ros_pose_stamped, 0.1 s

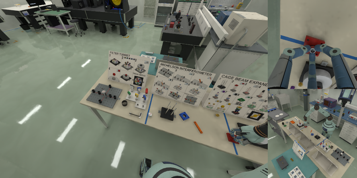R 382 -380 19, 0 -1 -100, 98 -19 0, 13, tips 0 -14 146, 13 7 146, -13 7 146. Base. Camera 41 235 699, 59 20 -78, 33 -95 0
pose: {position: {x: 0.3816, y: -0.3804, z: 0.0189}, orientation: {x: 0.772, y: 0.636, z: -0.003, w: 0.002}}
gripper: {position: 0.0129}
thumb: {thumb_x: 0.0000, thumb_y: -0.0138, thumb_z: 0.1462}
index: {index_x: 0.0134, index_y: 0.0074, index_z: 0.1461}
middle: {middle_x: -0.0125, middle_y: 0.0067, middle_z: 0.1462}
base: {forward: 0.0000, left: 0.0000, turn_left: 0.000}

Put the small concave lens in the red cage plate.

pose: {position: {x: 0.3816, y: -0.3804, z: 0.0163}, orientation: {x: 0.772, y: 0.636, z: -0.003, w: 0.002}}
gripper: {position: 0.0002}
thumb: {thumb_x: 0.0010, thumb_y: -0.0060, thumb_z: 0.1430}
index: {index_x: 0.0036, index_y: 0.0011, index_z: 0.1403}
middle: {middle_x: -0.0041, middle_y: 0.0008, middle_z: 0.1419}
base: {forward: 0.0000, left: 0.0001, turn_left: 0.000}
